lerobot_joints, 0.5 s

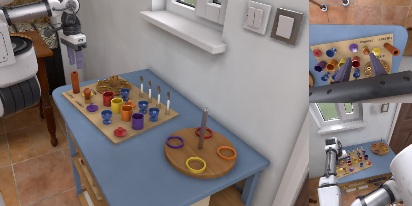R joints -101 96 79 113 -101 -98 -15, 562 306 212, 0 -1 -100, -2 100 -1, 45. Torso joints 613. Base. Camera 96 -630 644, 59 62 -51, 73 -68 3
{"j1.pos": -100.6, "j2.pos": 96.2, "j3.pos": 78.6, "j4.pos": 112.6, "j5.pos": -101.0, "j6.pos": -98.0, "j7.pos": -14.7, "grip.pos": 41, "t1.pos": 612.9, "forward.pos": 0.0, "left.pos": 0.0, "turn_left.pos": 0.0}

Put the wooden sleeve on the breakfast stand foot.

{"j1.pos": -95.1, "j2.pos": 93.2, "j3.pos": 84.7, "j4.pos": 91.5, "j5.pos": -93.6, "j6.pos": -95.1, "j7.pos": 2.0, "grip.pos": 41, "t1.pos": 612.6, "forward.pos": -0.1, "left.pos": 0.2, "turn_left.pos": 0.0}
